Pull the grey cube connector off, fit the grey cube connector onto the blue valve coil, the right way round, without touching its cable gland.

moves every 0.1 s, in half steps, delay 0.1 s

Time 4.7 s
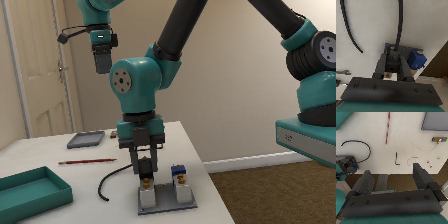C511 R453513486500600500474500596094 L482564418500600500600500509028

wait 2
L500494500
L500488500
L500480500
L500470500
L500464500
L500466500
L500482500
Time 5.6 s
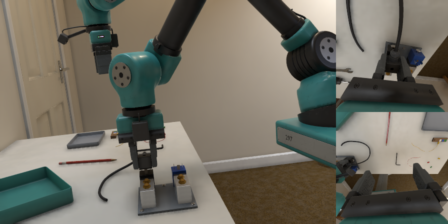C511 R453513486500600500474500596094 L482559418500600500600500509028

L500492500
L500496500
hold
hold
hold
L516500500
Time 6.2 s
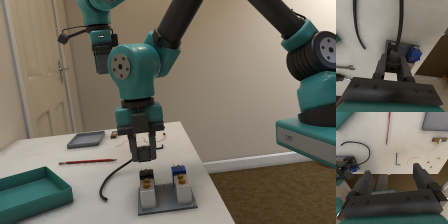C511 R453513486500600500474500596094 L482557418500600500600500509028

L536500503
L554500504502502501500
L562500505
L560500505
L546500504
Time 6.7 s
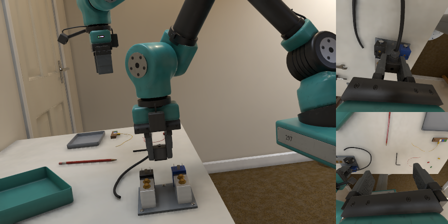C511 R453513486500600500474500596094 L494558419500600500600500508028

L528502503
L513506501
L504510500
L502510501
L500510500
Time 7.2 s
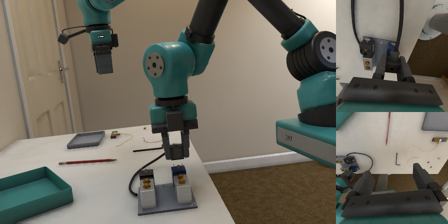C511 R453513486500600500474500596094 L499559420500600500600500508028

L500506500
L500504500
hold
hold
hold
